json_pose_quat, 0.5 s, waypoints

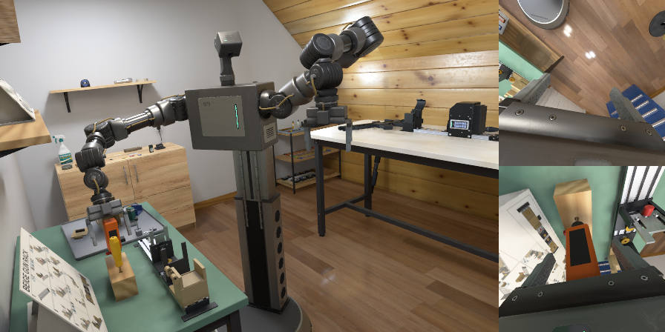R 640 -168 1015, 22 39 -90, -89 46 -1, 104. L 353 514 1281, 0 0 -100, 0 100 0, 110. Base. Camera 1353 801 1527, -84 -47 -27, -47 88 -9
{"right": {"position": [0.640, -0.168, 1.015], "rotation": [0.199, -0.505, 0.832, 0.113], "gripper": 0.104}, "left": {"position": [0.353, 0.514, 1.281], "rotation": [0.000, 0.000, -1.000, 0.000], "gripper": 0.110}, "base": [0.000, 0.000, 0.000]}

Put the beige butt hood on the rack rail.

{"right": {"position": [0.606, -0.223, 1.058], "rotation": [0.188, -0.516, 0.829, 0.104]}, "left": {"position": [0.353, 0.513, 1.282]}}
